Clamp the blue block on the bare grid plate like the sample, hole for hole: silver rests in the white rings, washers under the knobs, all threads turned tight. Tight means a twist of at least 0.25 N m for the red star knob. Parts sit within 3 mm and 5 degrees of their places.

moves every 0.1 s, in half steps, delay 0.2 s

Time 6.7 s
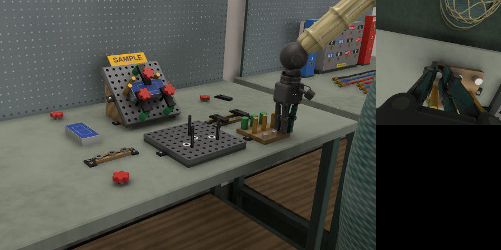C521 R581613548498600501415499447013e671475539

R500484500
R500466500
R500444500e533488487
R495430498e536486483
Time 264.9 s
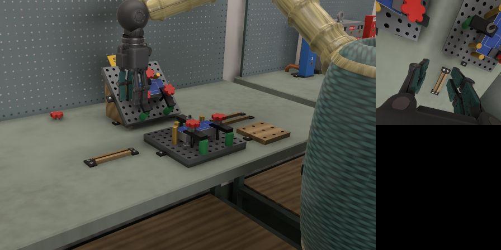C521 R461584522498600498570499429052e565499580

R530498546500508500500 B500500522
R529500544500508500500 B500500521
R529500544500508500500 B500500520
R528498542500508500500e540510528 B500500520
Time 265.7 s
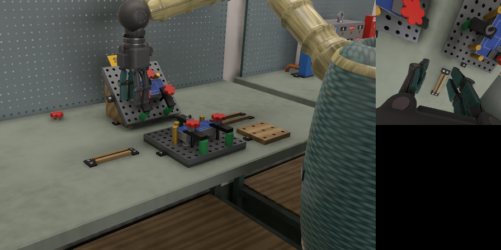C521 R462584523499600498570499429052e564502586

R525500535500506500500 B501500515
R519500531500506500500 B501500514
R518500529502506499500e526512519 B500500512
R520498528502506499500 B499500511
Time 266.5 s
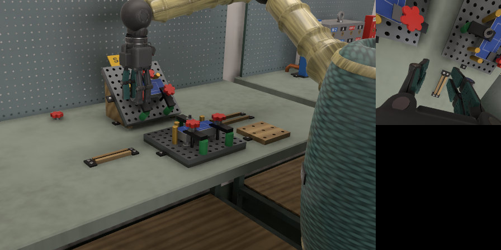C521 R464584525498600498569499427052e565506590

R509498515 B500500506
R509500514502502499500 B500500504
R508500512 B500500503
R509498509500502500500
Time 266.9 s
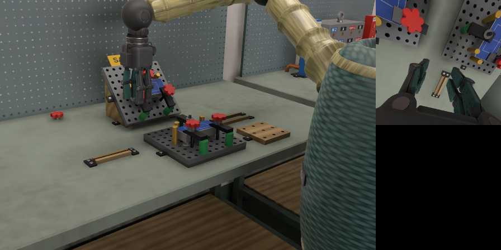C521 R464584526498600498569499427052e565508592

R505500506
R504500505500502500500
R504500503
hold
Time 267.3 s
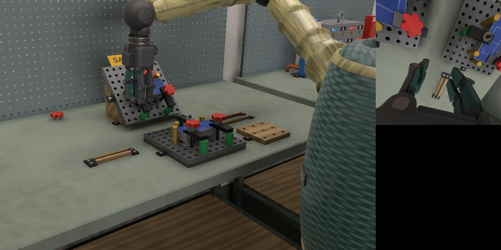C521 R465584527499600498568499427052e566508593

hold
hold
R486502507
R470506516
R448510526
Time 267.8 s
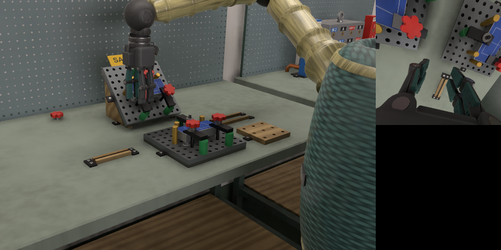C521 R465584528499600498568500426052e567508593

R433514536e459508488
R418516543e451512485
R410518549e444512480
R407518550e441512477
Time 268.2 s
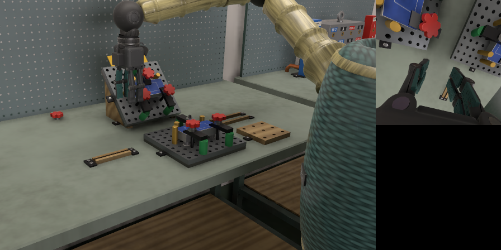C521 R457586532499600498568499426052e561509591

R407518550e437514474
R407518550e436518472
R408518549e435520471
R408518549e432524468
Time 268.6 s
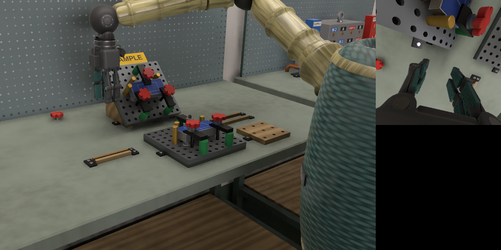C521 R438590543499600498568499426052e548512586

R407518550501502502500e428530465
R406520549e427534461
R407520548e425540458
R412526548e426546455
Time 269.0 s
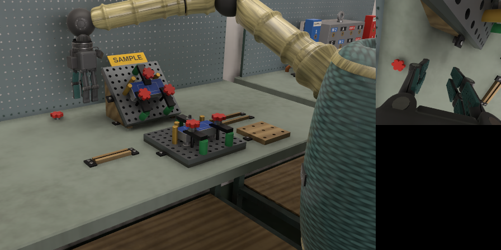C521 R417594554499600497568499426052e532518579

R416530546e426550451
R431532537e436548457
R448532526503500501500e450544464
R470526516
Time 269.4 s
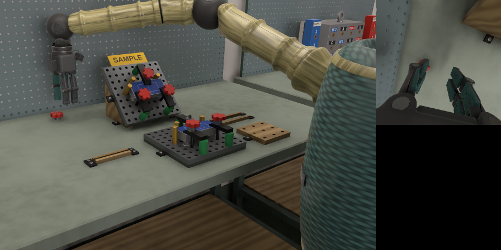C521 R395600566499600497567499426052e516528569

R486520507
R494510501
R497506499
hold
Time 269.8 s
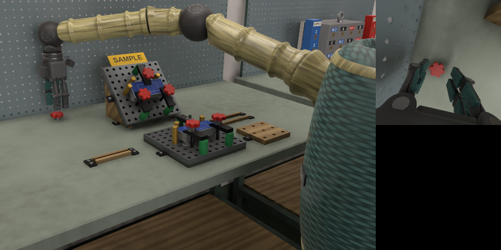C521 R388607571499600498567499426052e508535563

R502500499
hold
hold
hold
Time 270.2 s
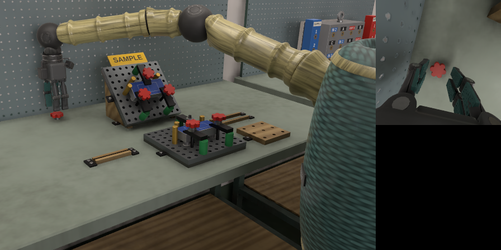C521 R387608571499600498567500426052e508535563

hold
hold
hold
R501498497
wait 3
R498510496
R496520495
